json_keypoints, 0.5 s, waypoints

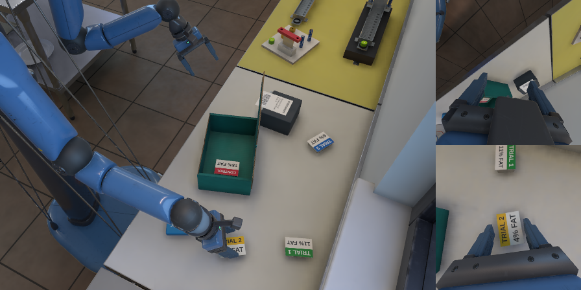R 597 -323 890, 49 11 -87, 22 -98 0, 63. L 432 269 1001, 49 -9 -87, 79 47 40, 89. Base. Camera 613 -728 1900, -8 59 -81, 99 13 0
{"right": {"points": [538.6, -336.2, 994.2, 587.9, -282.9, 890.0, 606.0, -363.8, 890.2]}, "left": {"points": [373.2, 280.0, 1104.7, 475.0, 294.4, 1022.2, 389.2, 243.3, 979.2]}, "base": [0.0, 0.0, 0.000]}

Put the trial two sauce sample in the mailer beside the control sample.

{"right": {"points": [540.4, -335.9, 966.2, 591.3, -287.2, 862.4, 607.3, -358.4, 862.4]}, "base": [0.0, 0.1, 0.000]}
